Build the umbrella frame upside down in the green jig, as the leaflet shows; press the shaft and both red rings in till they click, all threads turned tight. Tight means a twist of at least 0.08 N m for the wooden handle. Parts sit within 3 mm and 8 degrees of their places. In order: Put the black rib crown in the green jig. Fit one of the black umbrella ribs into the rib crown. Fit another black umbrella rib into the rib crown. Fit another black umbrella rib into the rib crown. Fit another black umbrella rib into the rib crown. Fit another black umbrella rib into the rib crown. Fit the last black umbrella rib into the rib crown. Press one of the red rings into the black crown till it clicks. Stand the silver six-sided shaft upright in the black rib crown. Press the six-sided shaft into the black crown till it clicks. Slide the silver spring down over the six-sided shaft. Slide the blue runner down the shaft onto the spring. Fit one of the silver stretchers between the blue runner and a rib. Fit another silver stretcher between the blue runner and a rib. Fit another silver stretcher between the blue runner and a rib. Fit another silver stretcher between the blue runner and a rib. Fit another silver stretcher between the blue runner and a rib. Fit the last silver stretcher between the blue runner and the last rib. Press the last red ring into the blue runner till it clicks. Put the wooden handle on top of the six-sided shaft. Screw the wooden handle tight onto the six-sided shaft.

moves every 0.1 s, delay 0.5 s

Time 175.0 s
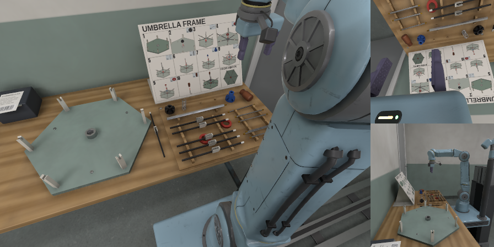C549 R538563364500600500406500467072e535518282

hold
B500503500
B500512500
B500524500
B500536500
B500546499
B501554499
B501559499
B500563499
B500563499
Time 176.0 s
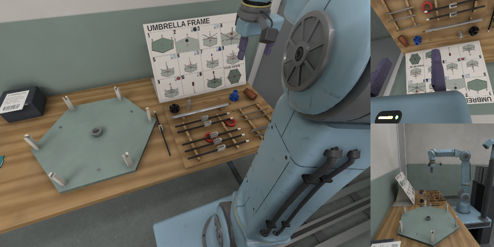C549 R538563364500600500406500467072e535518282

B500562500
B500557500
B500552499
B500543499
B500532500
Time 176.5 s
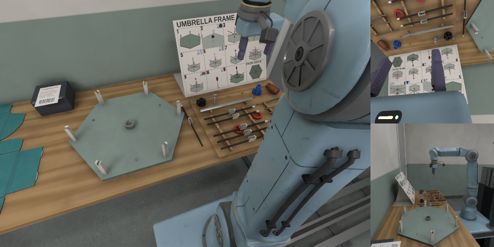C549 R538563364500600500406500467072e538518283

B500521500
B500510500
hold
hold
hold
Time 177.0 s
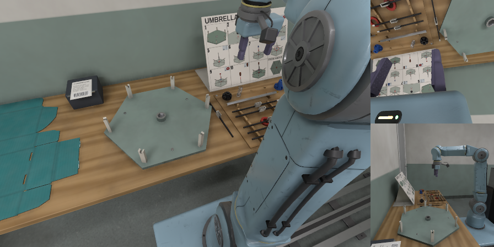C549 R538563364500600500406500467072e535518282

hold
R502500507500495500500
R504503515500489500460
R507517523500484500460
R509531527500481500460
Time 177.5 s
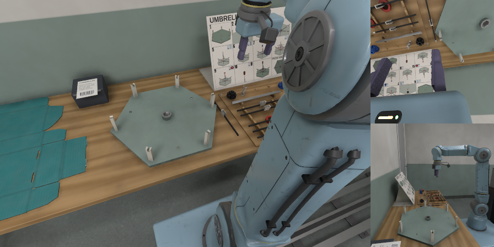C549 R538563364500600500406500467072e535518282

R509539529500480500463
R508541528500480500500
R508541527501480500500
R508541528501480500500
R508541527501481500500
